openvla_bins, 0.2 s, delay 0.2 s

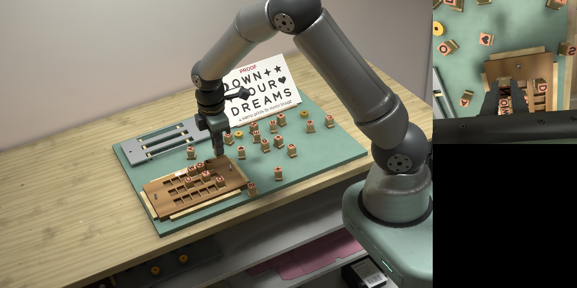R 4 8 1635, 12 78 61, 35 54 -76, 17. Base. Camera 1107, -12 -78 -61

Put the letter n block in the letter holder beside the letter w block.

103 137 124 128 126 126 0 128 128 128
